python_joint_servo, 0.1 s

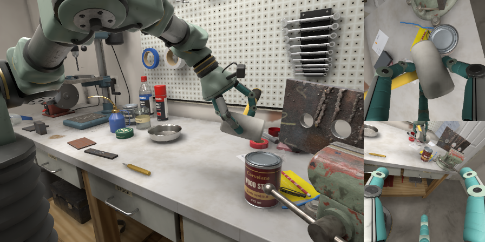R joints 66 37 -43 145 -129 80 -76, 374 6 261, 29 85 -44, 92 -38 -13, 142, tips 0 -82 147, 71 41 147, -71 41 147. L joints 112 -9 100 115 -51 -82 13, 469 517 179, 47 24 -85, 24 -96 -14, 52, tips 0 45 146, 21 -16 144, -25 -18 145. Torso joints 406. Camera 687 -11 349, -59 76 -28, 80 60 -6
right.servo_j([1.146, 0.647, -0.743, 2.523, -2.260, 1.403, -1.323])
right.gripper.move(0.142)
right.move_thumb(0.000, -0.082, 0.147)
right.move_index(0.071, 0.041, 0.147)
right.move_middle(-0.071, 0.041, 0.147)
left.servo_j([1.961, -0.157, 1.752, 2.013, -0.887, -1.434, 0.223])
left.gripper.move(0.052)
left.move_thumb(0.000, 0.045, 0.146)
left.move_index(0.021, -0.016, 0.144)
left.move_middle(-0.025, -0.018, 0.145)
torso.move(0.406)

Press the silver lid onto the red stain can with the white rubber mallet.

right.servo_j([1.146, 0.647, -0.742, 2.526, -2.260, 1.403, -1.322])
left.servo_j([1.923, -0.208, 1.773, 1.959, -0.884, -1.369, 0.302])
left.gripper.move(0.038)
left.move_thumb(0.000, 0.014, 0.137)
left.move_index(0.013, 0.003, 0.136)
left.move_middle(-0.006, 0.007, 0.131)
